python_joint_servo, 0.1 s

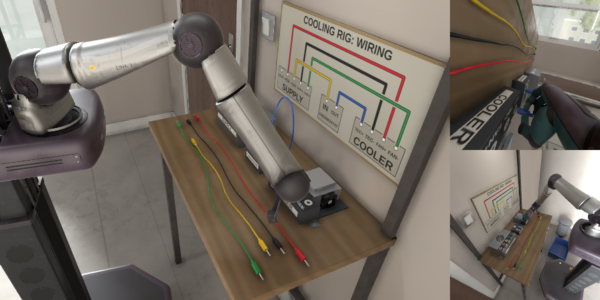R joints 22 75 -9 69 -105 -83 -37, 624 -61 66, 72 48 -50, -55 83 0, 1, tips 16 35 106, 18 56 108, 7 45 62, -10 43 56, -22 42 51. Torso joints 817. Base. Camera 269 -743 660, 20 79 -58, 97 -25 0
arm.servo_j([0.383, 1.308, -0.160, 1.209, -1.840, -1.451, -0.639])
arm.gripper.move(0.001)
arm.move_thumb(0.016, 0.035, 0.106)
arm.move_index(0.018, 0.056, 0.108)
arm.move_middle(0.007, 0.045, 0.062)
arm.move_ring(-0.010, 0.043, 0.056)
arm.move_little(-0.022, 0.042, 0.051)
torso.move(0.817)
base.move(0.000, 0.000, 0.000)

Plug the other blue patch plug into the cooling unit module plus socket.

arm.servo_j([0.385, 1.340, -0.160, 1.177, -1.839, -1.445, -0.635])
arm.move_thumb(0.020, 0.052, 0.097)
arm.move_index(0.022, 0.039, 0.097)
arm.move_ring(-0.011, 0.043, 0.056)
arm.move_little(-0.021, 0.042, 0.051)
